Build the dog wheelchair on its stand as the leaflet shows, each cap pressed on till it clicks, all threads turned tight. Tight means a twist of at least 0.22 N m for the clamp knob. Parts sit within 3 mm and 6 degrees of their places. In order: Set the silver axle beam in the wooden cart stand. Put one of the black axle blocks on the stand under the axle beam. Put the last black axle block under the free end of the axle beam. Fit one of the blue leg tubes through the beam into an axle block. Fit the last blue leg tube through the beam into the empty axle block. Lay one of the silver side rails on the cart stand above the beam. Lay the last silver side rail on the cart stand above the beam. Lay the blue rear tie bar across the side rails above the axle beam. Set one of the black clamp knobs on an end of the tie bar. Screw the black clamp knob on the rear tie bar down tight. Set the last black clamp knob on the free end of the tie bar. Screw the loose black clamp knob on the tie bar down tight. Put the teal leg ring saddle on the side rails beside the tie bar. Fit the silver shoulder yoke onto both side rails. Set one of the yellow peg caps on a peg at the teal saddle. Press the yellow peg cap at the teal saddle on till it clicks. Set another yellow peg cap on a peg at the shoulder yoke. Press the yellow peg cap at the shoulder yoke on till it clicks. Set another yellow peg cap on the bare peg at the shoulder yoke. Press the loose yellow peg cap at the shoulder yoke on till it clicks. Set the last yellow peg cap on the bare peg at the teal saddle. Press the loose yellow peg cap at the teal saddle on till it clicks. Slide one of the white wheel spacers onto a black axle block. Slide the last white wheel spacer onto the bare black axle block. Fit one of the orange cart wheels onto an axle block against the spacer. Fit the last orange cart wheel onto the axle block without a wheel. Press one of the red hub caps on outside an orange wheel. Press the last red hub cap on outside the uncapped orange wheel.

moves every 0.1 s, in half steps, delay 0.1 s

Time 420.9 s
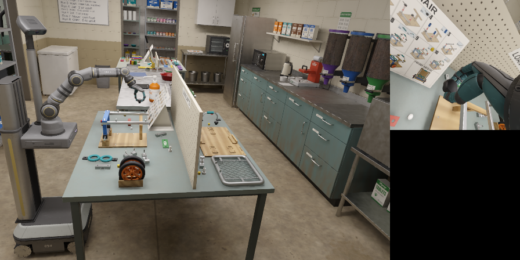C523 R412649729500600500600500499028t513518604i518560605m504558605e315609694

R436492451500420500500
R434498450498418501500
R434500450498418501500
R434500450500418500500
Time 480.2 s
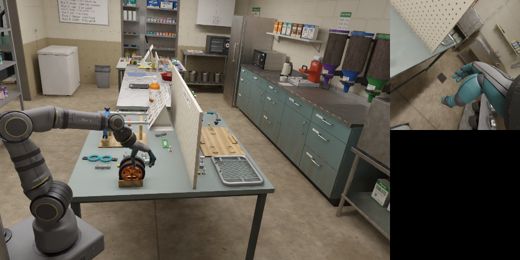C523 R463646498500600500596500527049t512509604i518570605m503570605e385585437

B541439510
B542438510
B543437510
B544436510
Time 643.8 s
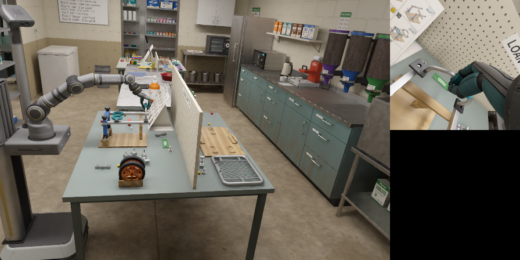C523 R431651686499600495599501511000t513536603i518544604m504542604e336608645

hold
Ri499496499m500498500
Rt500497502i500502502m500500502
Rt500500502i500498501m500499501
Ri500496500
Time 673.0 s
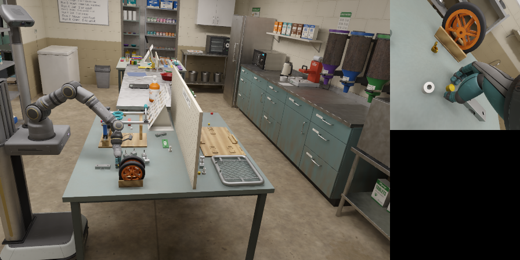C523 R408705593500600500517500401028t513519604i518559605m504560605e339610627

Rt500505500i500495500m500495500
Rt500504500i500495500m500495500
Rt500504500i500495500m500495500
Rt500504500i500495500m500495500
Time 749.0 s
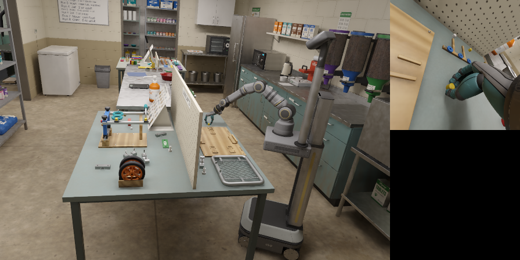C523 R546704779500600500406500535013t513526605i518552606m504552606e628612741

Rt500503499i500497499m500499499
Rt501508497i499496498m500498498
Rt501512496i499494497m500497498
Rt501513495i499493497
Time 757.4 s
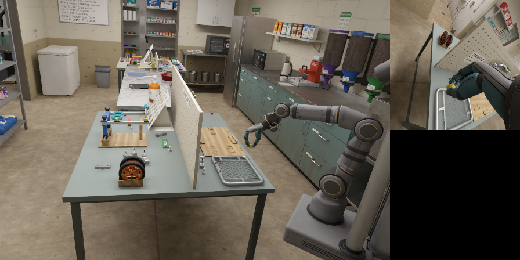C523 R572633533500600500412500548008t512528604i517550605m503550605e661583478

B500515495
B500507498
B501503499
B503504499
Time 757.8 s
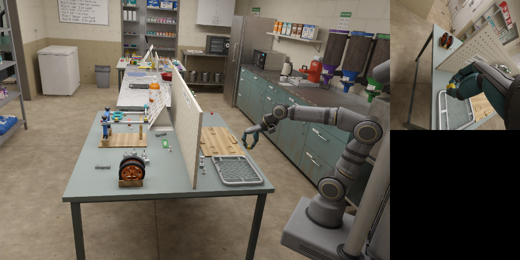C523 R571633531500600500413500549008t512528604i517550605m503550605e658583475

B505507499
B508511498
B510514497
B513518497
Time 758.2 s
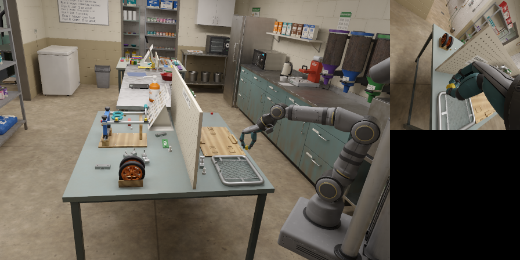C523 R566633530500600500413500549008t512528604i517550605m503550605e654583473

B515521496
B517524495
B519526495
B522529495
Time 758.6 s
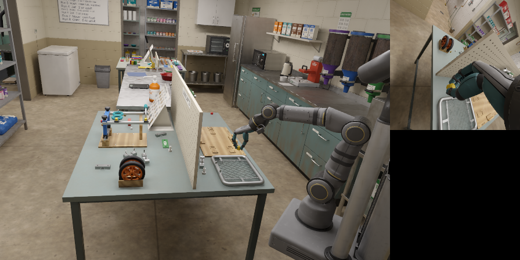C523 R556633527500600500414500550008t512528604i517550605m503550605e642583470

B524533494
B526536493
B531541493
B532542492
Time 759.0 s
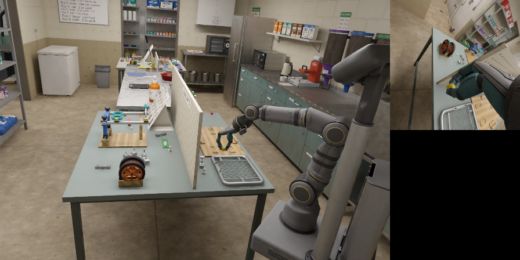C523 R539634523501600500414501552008t512528604i517550605m503550605e631583466

B531543492
B532545491
B534547491
B536549491
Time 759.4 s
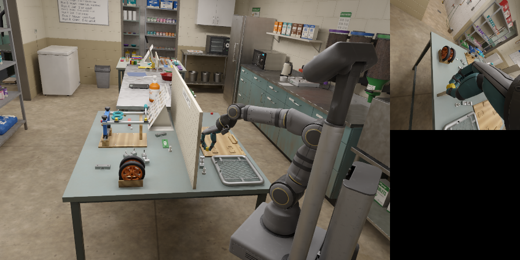C523 R518633519500600500416500554008t512528604i517550605m503550605e604583456

B539551491
B541553491
B542555490
B543556489
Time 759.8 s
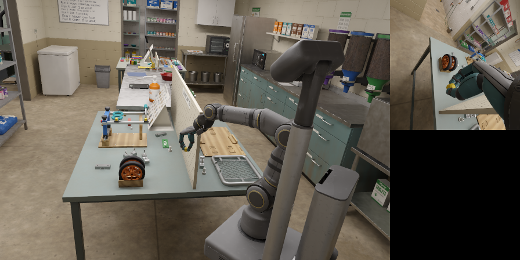C523 R494633515500600500418500557008t512528604i517550605m503550605e576583450

B543558488
B544561488
B544562488
B545563487
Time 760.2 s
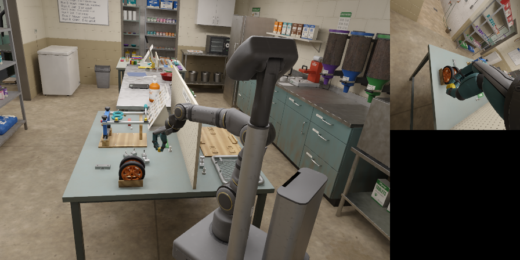C523 R465633510500600500419500559008t512528604i517550605m503550605e545583444

B546563487
B546564488
B547564488
B547564488
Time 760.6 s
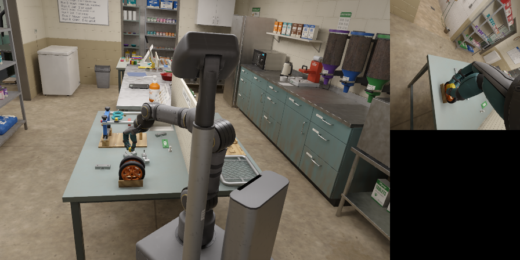C523 R439633507500600500421500562008t512528604i517550605m503550605e521583439

B547563488
B547563488
B547563487
B547563488
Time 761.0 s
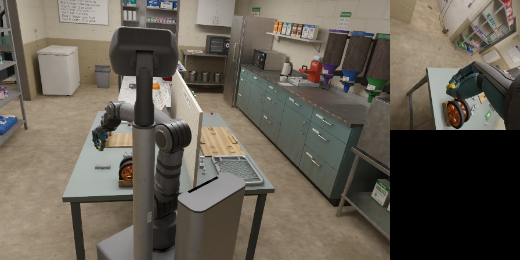C523 R405633504500600500424500565008t512528604i517550605m503550605e480583433

B546563488
B545562488
B544560488
B544559489
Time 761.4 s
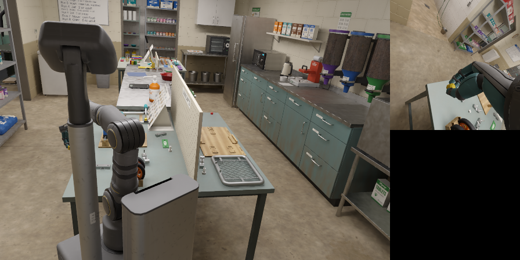C523 R376633503500600500426500568008t512528604i517550605m503550605e449583429

B543558489
B542557489
B540555489
B539553490
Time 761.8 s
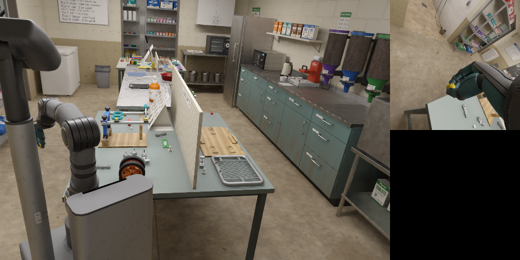C523 R348633503500600500428500570008t512528604i517550605m503550605e419583426

B538551490
B537550491
B535547491
B533545492
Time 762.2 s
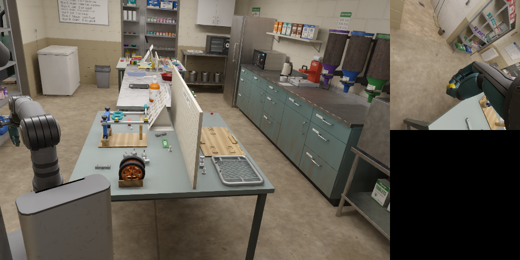C523 R324633503500600500430500572008t512528604i517550605m503550605e393583425

B531542492
B529540492
B527537493
B525535493
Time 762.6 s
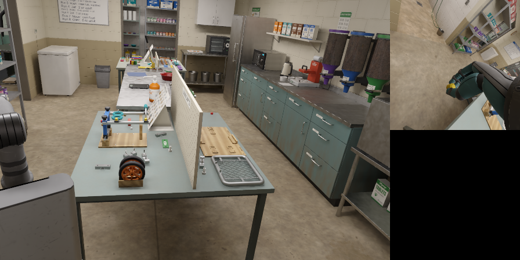C523 R305633504500600500432500573008t512528604i517550605m503550605e372583424

B523532494
B521528494
B519525495
B516522496
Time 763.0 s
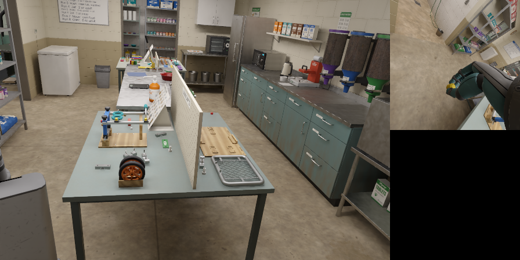C523 R293633505500600500433500574008t512528604i517550605m503550605e360583424

B514520497
B511516497
B509513497
B507509498
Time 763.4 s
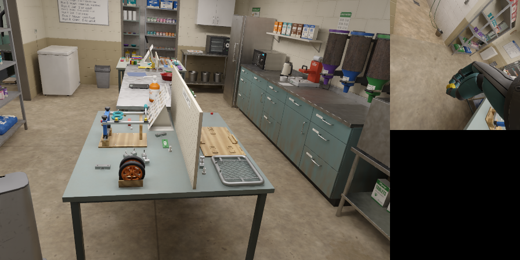C523 R284633506500600500434500575008t512528604i517550605m503550605e348583424

B505506499
B502503500
hold
hold
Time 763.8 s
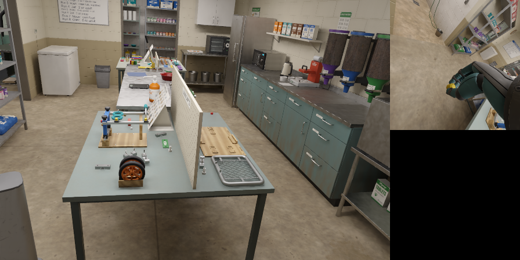C523 R282633506500600500434500575008t512528604i517550605m503550605e346583424

hold
hold
hold
B502501498
B505503494
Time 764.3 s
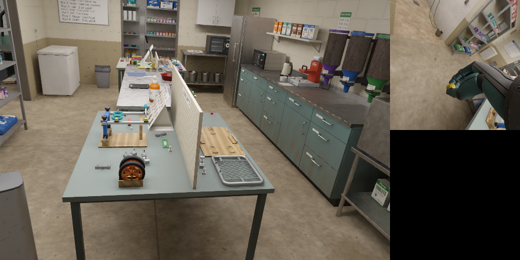C523 R282633506500600500434500575008t512528604i517550605m503550605e346583424

B509507489
B514510484
B518513479
B523515474
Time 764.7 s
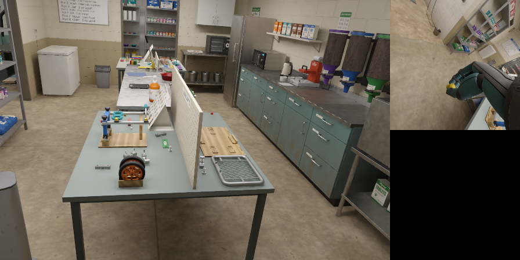C523 R280633510500600500437500578008t512528604i517550605m503550605e342583425

B527518469
B531520464
B534523460
B538525455
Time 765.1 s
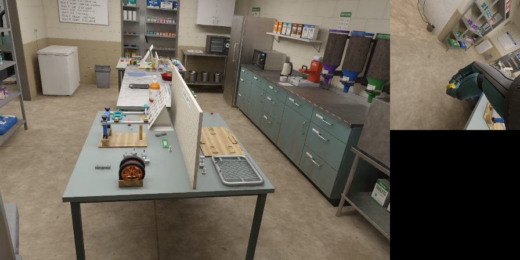C523 R276633522500600500444500583008t512528604i517550605m503550605e330583431

B542527451
B546529447
B549531444
B552533441
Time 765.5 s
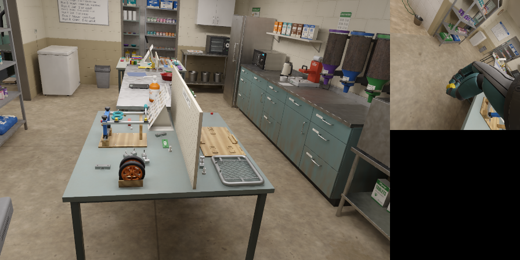C523 R271633540500600500457500590008t512528604i517550605m503550605e313583442

B555534438
B558535435
B560537432
B561538430
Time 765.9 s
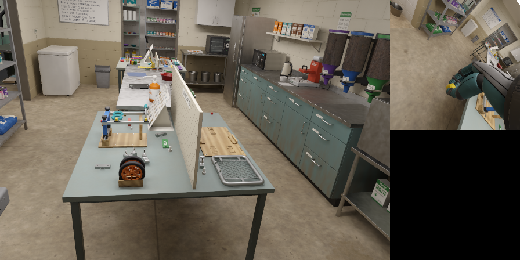C523 R269633563500600500474500597008t512528604i517550605m503550605e293583459

B563539428
B564539427
B565540425
B566540425
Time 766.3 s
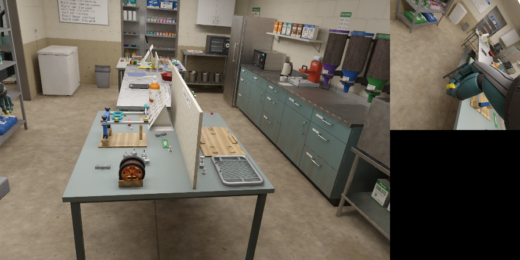C523 R272633590500600500495500600008t512528604i517550605m503550605e273583483

B567540424
B567540425
B566540425
B565540426
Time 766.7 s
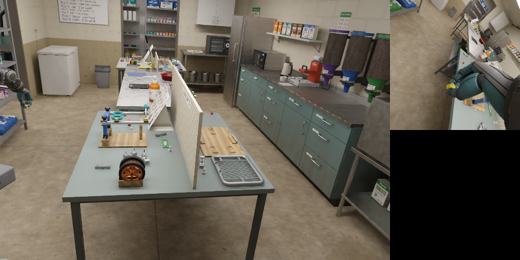C523 R282633621500600500520500598008t512528604i517550605m503550605e256583520

B564540426
B563539428
B562538430
B560537432
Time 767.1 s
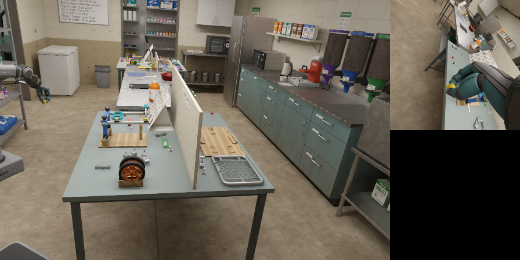C523 R297633643500600500540500592008t512528604i517550605m503550605e250583550

B558536434
B555534436
B553533440
B550531443
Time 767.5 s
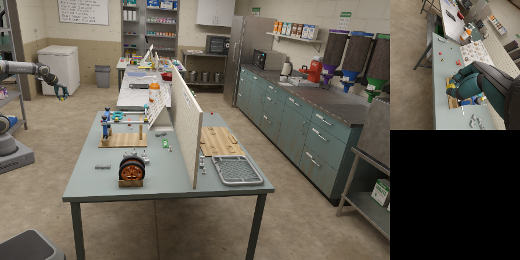C523 R314633661500600500556500583008t512528604i517550605m503550605e251583578

B546530447
B543527450
B539525455
B536523459
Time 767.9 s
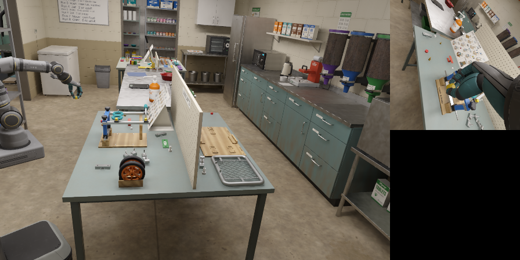C523 R329633672500600500568500573008t512528604i517550605m503550605e255583599

B531521463
B528519468
B523516473
B519513478
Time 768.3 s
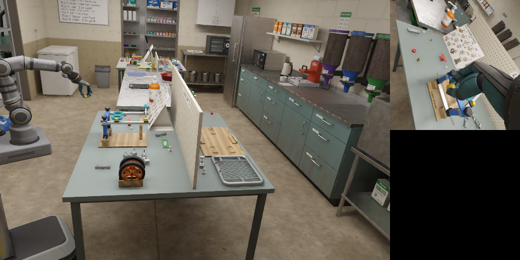C523 R340633678500600500575500567008t512528604i517550605m503550605e259583613

B515510482
Rt500511497 B511507487
B506504493
hold
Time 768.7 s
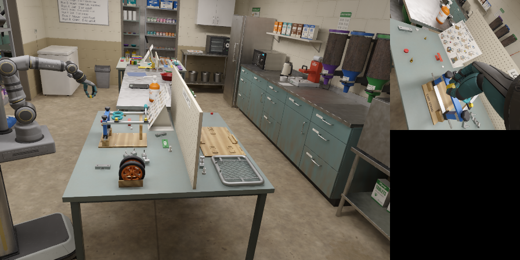C523 R345633681500600500577500564009t512528604i517550605m503550605e261583619

hold
hold
hold
R524508512
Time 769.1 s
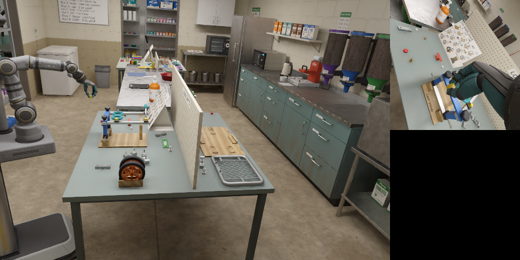C523 R345633680500600500577500564009t511528604i517550605m503550605e261583619

R550516522
R585526538
R610534552
R624540559
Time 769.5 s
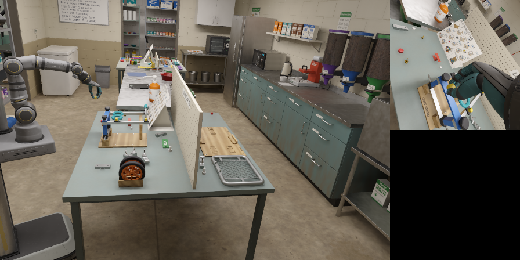C523 R356637685499600500577500564009t511528604i517550605m503550605e272581624

R632542562499500498500
R629548561t502511496
R619552557
R589556543
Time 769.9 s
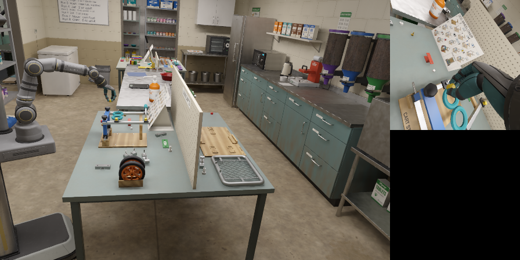C523 R374643694499600499577501564008t511529604i517550605m503550605e288584633

R556554526
R527538513
hold
hold
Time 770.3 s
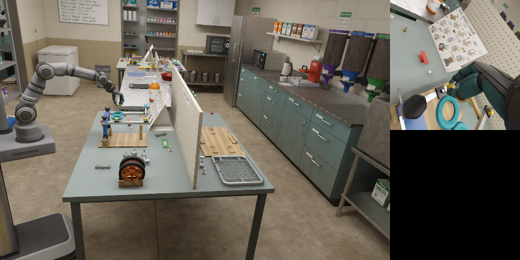C523 R383651699500600499577501564008t512529604i517550605m503550605e299589639

hold
hold
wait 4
R499502498
R499506498
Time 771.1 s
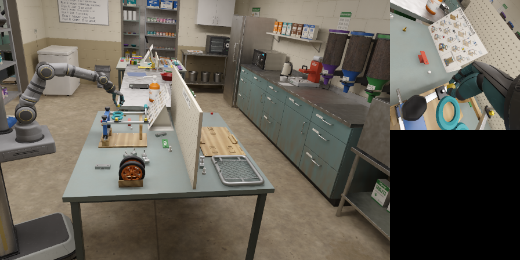C523 R383651699500600500577500564008t512529604i517550605m503550605e300589639

R499512498
R499514498497500499500
R499516498
R500514500
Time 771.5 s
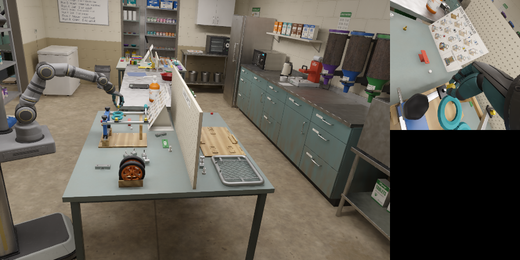C523 R383654699501600499577500564008t512529604i517550605m503550605e300589639

R500514500
R501514497
R501516497
R501516497
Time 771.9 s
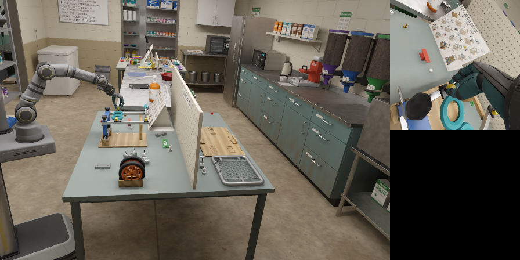C523 R383656699501600498577500564008t512529604i517550605m503550605e300590640

R502514499t503511497
R500514500
R500514500
R500514500
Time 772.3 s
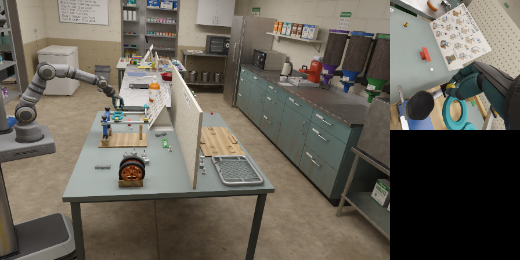C523 R383658699501600498577500563009t513528604i517550605m503550605e301590640

hold
hold
hold
Rt501509497i500494498m500497499
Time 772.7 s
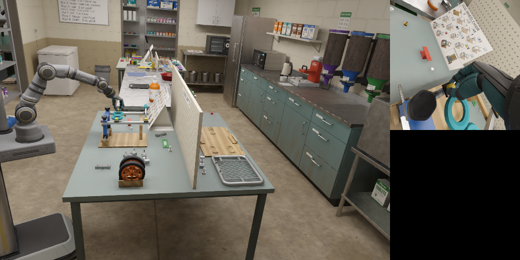C523 R383660699501600498577500564008t513529604i518550605m503550605e301590640

Rt500504499i500498499m500499499
Rt500499500i500501500m500501500
Rt500499500m500501500
Rt500498500i500502500m500502500
Rt500498500i500502500m500502500
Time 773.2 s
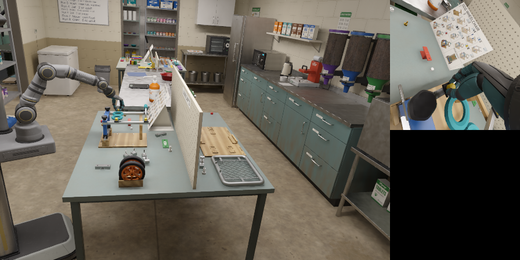C523 R383660699501600498577500564012t512527604i518551605m503551605e301590640

Rt500496500i500504500m500505500
Rt500493500i500507500m500508500
hold
hold
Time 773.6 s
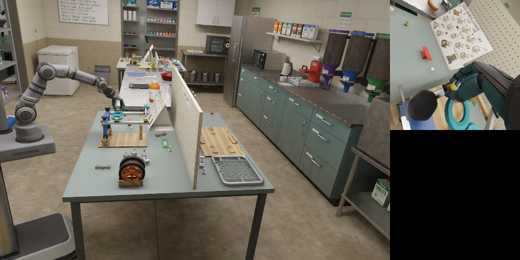C523 R383660699501600498577500564025t512521604i518558605m503559605e301590640

hold
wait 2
R502488499
R502474499
R510468504
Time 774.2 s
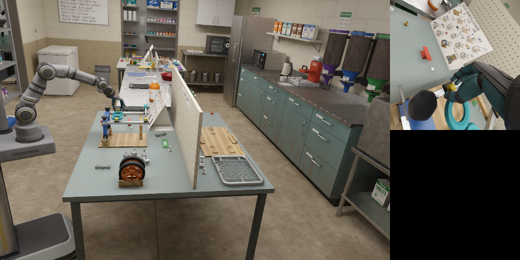C523 R383660699501600498577500564028t512519604i518559605m503560605e301590640

R519472509
R530484514503500501500
R533492517
R527498513503500501500
